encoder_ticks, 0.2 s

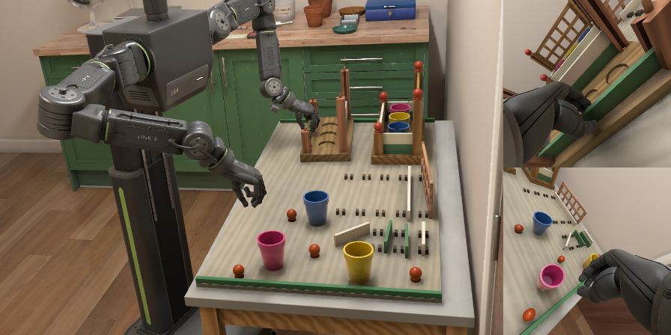R joints 96 75 -115 112 87 -35 -4, 480 -280 225, 0 0 -100, 76 64 0, 6, tips 12 30 104, 20 49 105, 5 49 106, -8 34 55, -18 33 50. L joints 26 98 -104 117 140 49 -38, 233 503 67, 11 14 -98, -91 -38 -15, 13, tips 13 -27 104, 20 -52 105, 5 -53 105, -8 -34 55, -18 -33 50. Torso joints 795. Base. Camera 1204 -1328 910, -51 75 -43, 85 52 -10
3144,2899,741,3323,3034,1651,2005,6,12,30,104,20,49,105,5,49,106,-8,34,55,-18,33,50,2341,3164,867,3374,3636,2600,1617,13,13,-27,104,20,-52,105,5,-53,105,-8,-34,55,-18,-33,50,795,0,0,2048

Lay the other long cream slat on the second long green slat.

3142,2900,740,3323,3032,1653,2005,6,12,30,104,19,49,106,5,49,106,-8,34,55,-18,33,50,2374,3267,882,3438,3600,2500,1587,8,13,-31,103,20,-50,105,5,-51,104,-8,-34,55,-18,-33,50,796,0,0,2048
